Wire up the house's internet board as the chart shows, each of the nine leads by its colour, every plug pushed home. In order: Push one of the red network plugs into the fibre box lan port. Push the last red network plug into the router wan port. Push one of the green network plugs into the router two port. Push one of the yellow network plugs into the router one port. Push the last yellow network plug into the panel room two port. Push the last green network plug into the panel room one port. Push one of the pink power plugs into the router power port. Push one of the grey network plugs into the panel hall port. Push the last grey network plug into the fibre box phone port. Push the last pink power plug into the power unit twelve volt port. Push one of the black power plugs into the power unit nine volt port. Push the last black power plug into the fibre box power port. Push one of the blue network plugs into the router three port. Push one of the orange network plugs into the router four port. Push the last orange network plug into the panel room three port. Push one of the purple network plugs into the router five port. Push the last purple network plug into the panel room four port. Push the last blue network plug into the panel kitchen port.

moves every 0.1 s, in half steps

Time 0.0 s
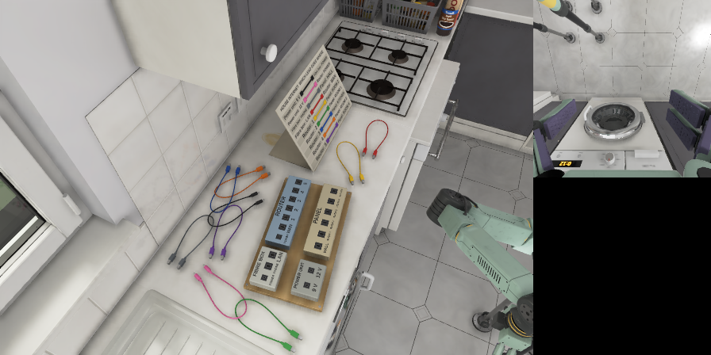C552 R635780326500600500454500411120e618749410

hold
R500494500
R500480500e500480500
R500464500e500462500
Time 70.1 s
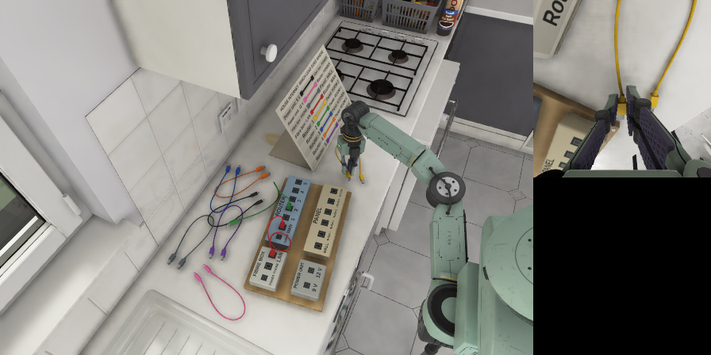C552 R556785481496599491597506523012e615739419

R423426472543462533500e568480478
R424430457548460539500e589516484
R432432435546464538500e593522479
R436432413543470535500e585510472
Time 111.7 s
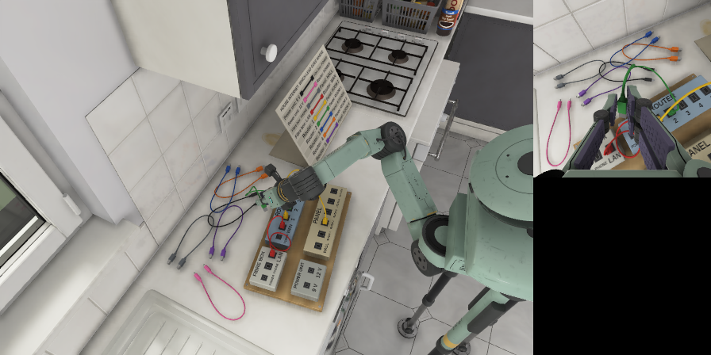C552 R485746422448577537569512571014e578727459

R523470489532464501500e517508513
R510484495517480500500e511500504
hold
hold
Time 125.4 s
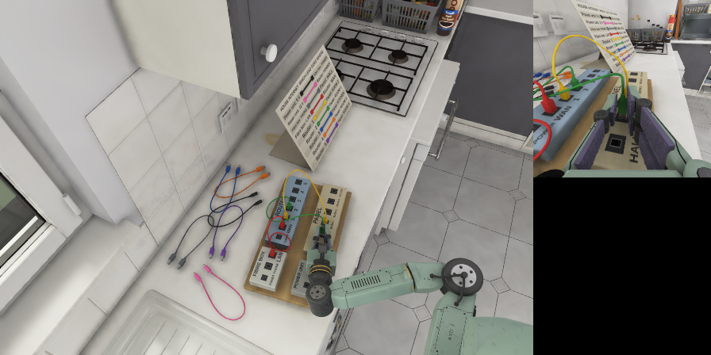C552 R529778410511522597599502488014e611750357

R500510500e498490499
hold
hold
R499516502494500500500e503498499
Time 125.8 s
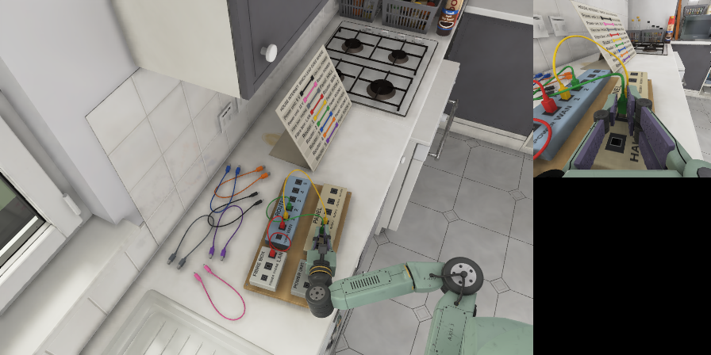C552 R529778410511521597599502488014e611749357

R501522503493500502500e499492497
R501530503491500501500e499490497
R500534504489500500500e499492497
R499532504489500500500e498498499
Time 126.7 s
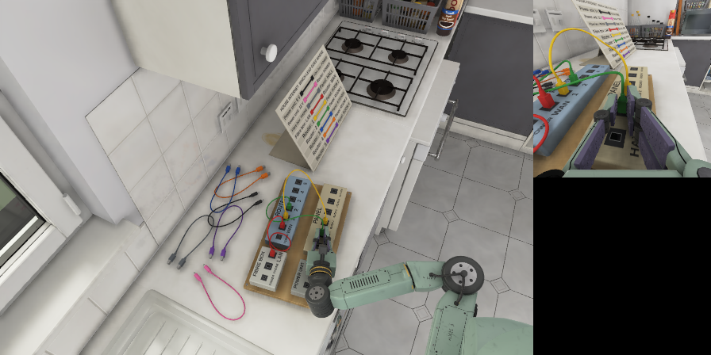C552 R529781410511524596599503488014e610745356

hold
hold
R500498500499500502500
R499498497
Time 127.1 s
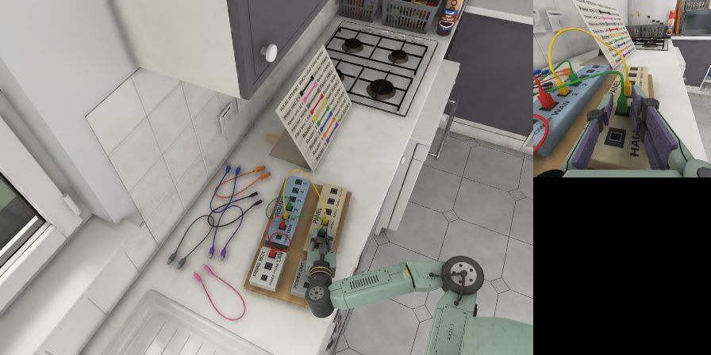C552 R529781410511524596599504488027e610745356

R498494478
R496490454e487486500
R493484431e474456495
R490480422e467454496
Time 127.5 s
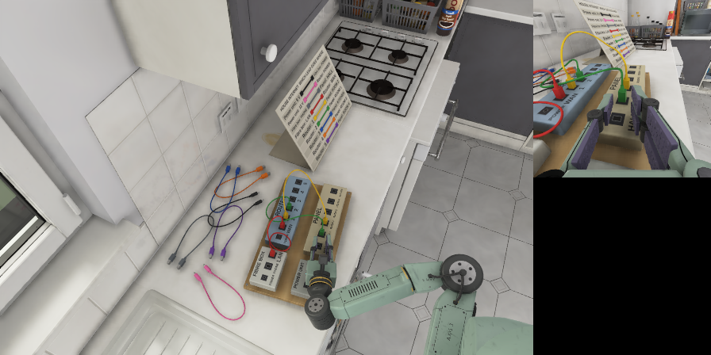C552 R528778399511524596599504488026e608741356

R490480428e468474501
R494486447e477492504
R498492471
hold
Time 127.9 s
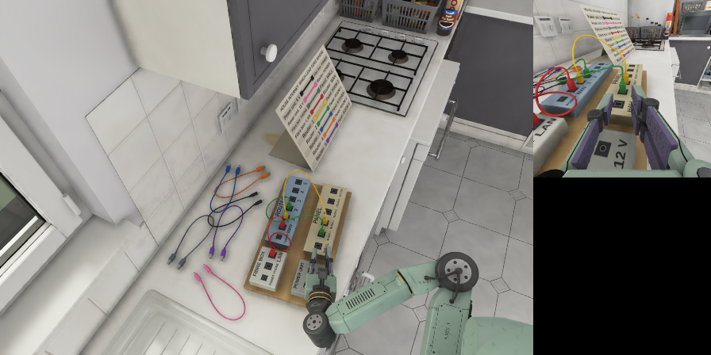C552 R527776390511524596599504488027e604738356

hold
hold
hold
R477498498496492482500e483496505
R450496497493480461500e472488507
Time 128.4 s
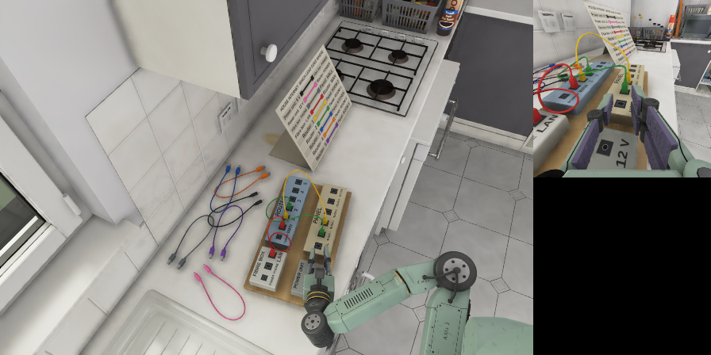C552 R524775390509525596600495492027e602737357

R421492494490466439500e456490509
R403492492488454423500e453494511
R396494492489446415500e459496508
R400496493492442416500e471506510
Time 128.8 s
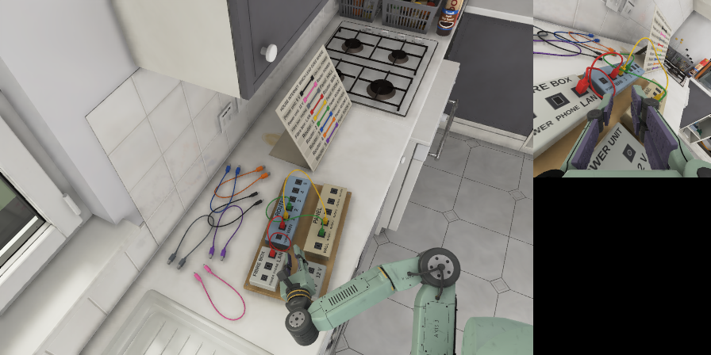C552 R503774388493533594578443526026e593736359

R406498495494438419500e483504506
R411500497495432421500e493514506
R416500497499428423500e501524509
R422502499499426427500e500518506
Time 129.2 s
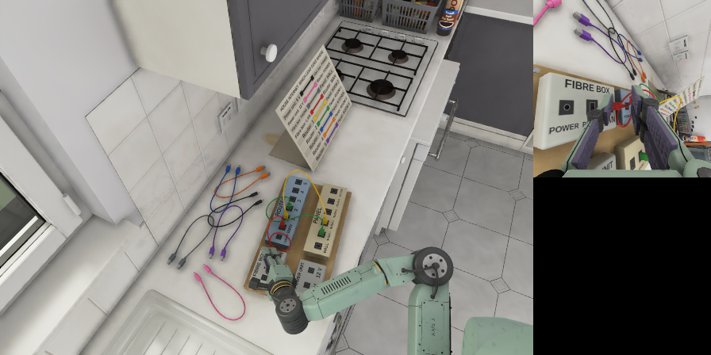C552 R485774388471546584515416552027e589738361

R425502500500426432500e493516506
R430504500498426435500e489502502
R432506499500424436500e479488499
R432504499501422439500e466488500
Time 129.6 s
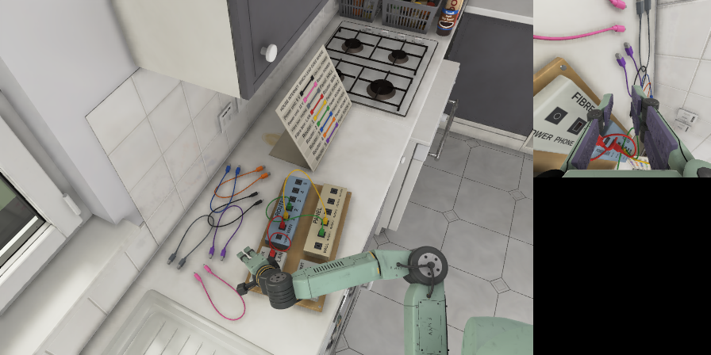C552 R470775388458565564449425542026e586738361

R434506499501422441500e451518512
R434510501500422442500e434522512
R435512502499422444500e419514506
R436510500501420445500
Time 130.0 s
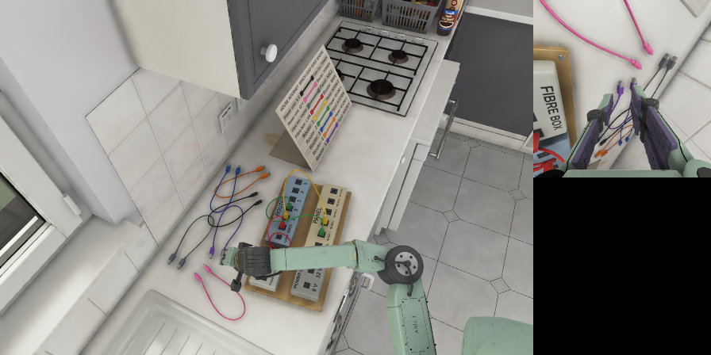C552 R456777388460583539410456501027e572740363

R439512499502418449500
R441514498501416451500
R447518500501420451500
R451520499502424454500
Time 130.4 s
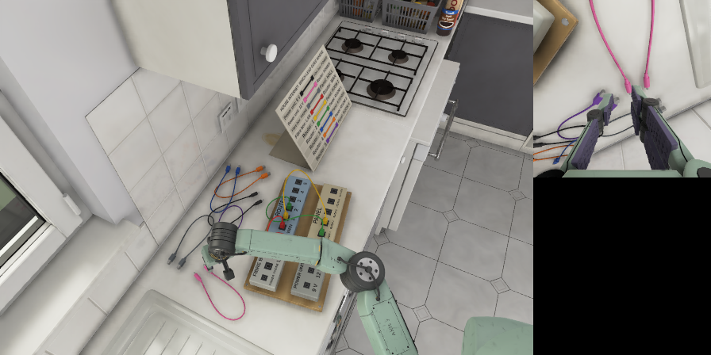C552 R444780388476595518416489447026e548742360

R465520502500442464500
R482516504500462477500
R492508504500480489500
hold
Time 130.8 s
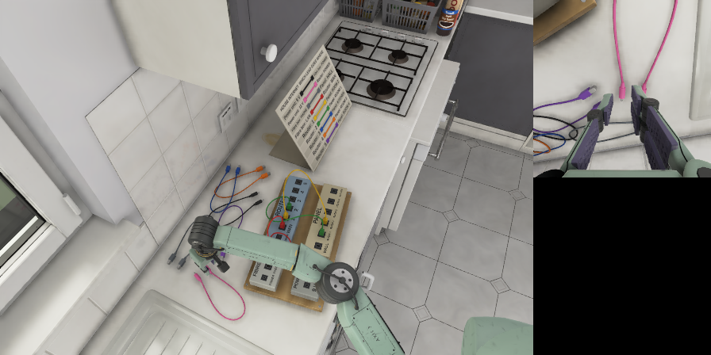C552 R440783388486598512431499427026e532744353

R501500503503500499500
R501500503
R500502500
R498514499500504500500
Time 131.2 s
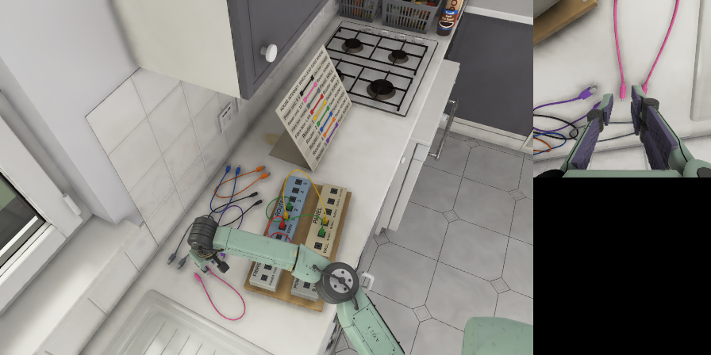C552 R440783388487598513431500428027e532744353

R499528502500506500500
R497542501500506500500
R497548501500506500500
R495542502
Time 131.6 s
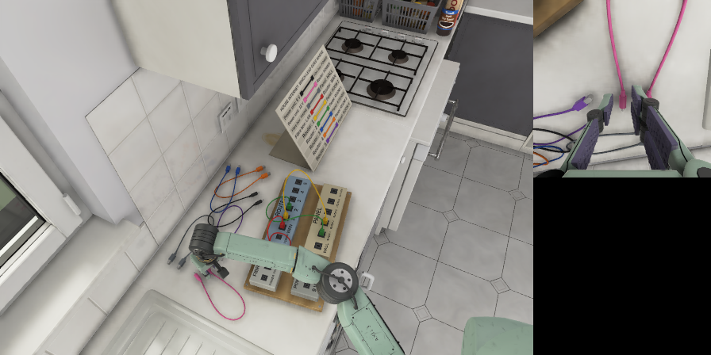C552 R439792388488598514428501431027e532747355

R497530503
R497516501
hold
R499502502500500500474
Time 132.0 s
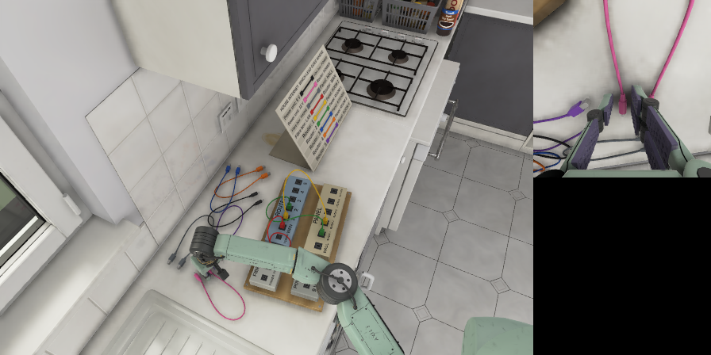C552 R439795389487598514428500431026e532749355

hold
hold
R500502500
hold
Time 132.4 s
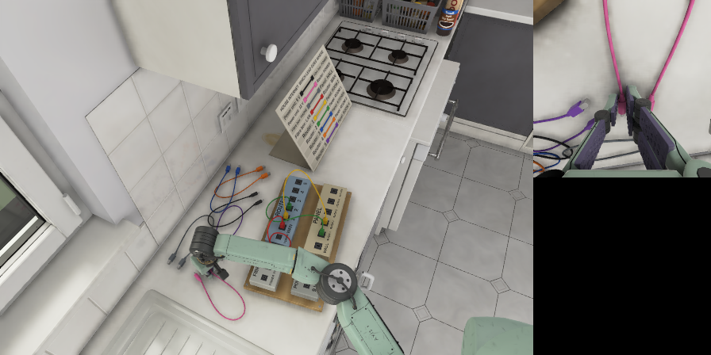C552 R439795389487598514427500431012e532749355

hold
hold
hold
hold
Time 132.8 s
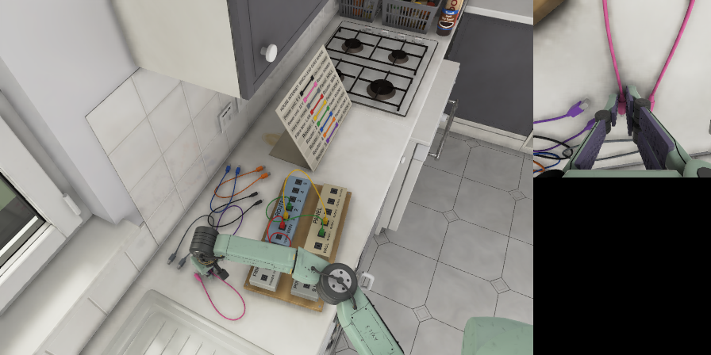C552 R439795389487598514427500431011e532749355

hold
R503480503495510509500
R510456508487520517500
R525424520476536530500
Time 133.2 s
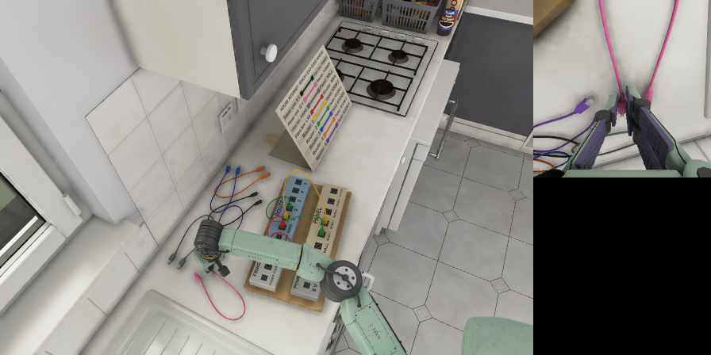C552 R440789390481598510421490439011e535748356

R538406529466550541500
R554402545457560548500
R563410555454564549500
R567426561452564549500
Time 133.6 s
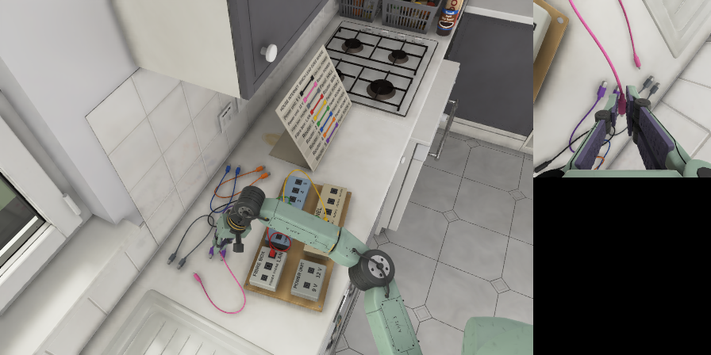C552 R452769399450587498415450486011e555747363

R570436564450566548500
R572444565446566548500
R575450562447566546500
R584460567444566548500
